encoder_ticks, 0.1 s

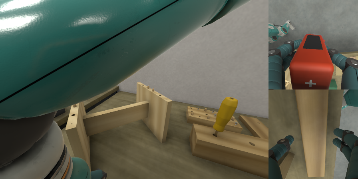R joints 102 10 -102 105 82 -63 -37, 251 91 801, 0 -1 -100, -90 43 -1, 83, tips 0 -50 146, 12 49 147, -12 50 147. L joints 100 142 -75 119 -65 106 59, 167 527 1134, -2 1 -100, 54 84 -1, 35, tips 0 25 144, 12 -27 146, -12 -27 146. Torso joints 478. Base. Head 0 22. Camera 201 0 1069, 93 0 -38, 0 -100 0
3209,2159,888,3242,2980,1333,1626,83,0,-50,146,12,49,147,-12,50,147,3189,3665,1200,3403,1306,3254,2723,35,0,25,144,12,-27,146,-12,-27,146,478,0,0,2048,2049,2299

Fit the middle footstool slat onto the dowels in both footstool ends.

3195,2149,872,3225,2965,1345,1625,83,0,-51,146,12,50,147,-12,50,147,3189,3664,1203,3402,1307,3256,2724,20,0,-19,118,12,13,126,-12,11,129,477,0,0,2048,2050,2299
